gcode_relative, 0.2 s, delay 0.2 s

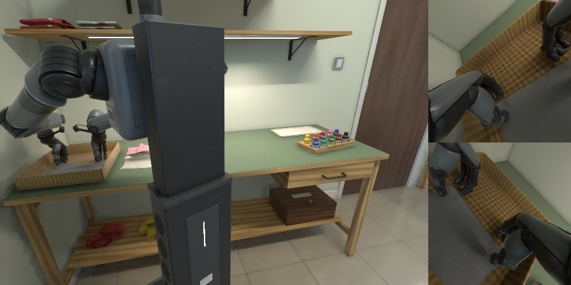R 590 157 34, -31 13 -94, 94 -12 -33, 36, tips 17 20 124, 26 73 125, 6 73 125, -15 74 121. L 667 317 34, -31 12 -94, -87 37 33, 36, tips 17 -21 124, 26 -73 125, 6 -73 125, -15 -73 121. Base. Camera -572 245 489, 76 -54 -36, -59 -81 -2

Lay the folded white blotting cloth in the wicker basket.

T1 G91 G1 X0.2 Y0.1 Z4.8 A0.0 B0.0 C0.0 S36.2
T2 G91 G1 X0.1 Y0.2 Z4.6 A0.0 B0.0 C0.0 S36.0
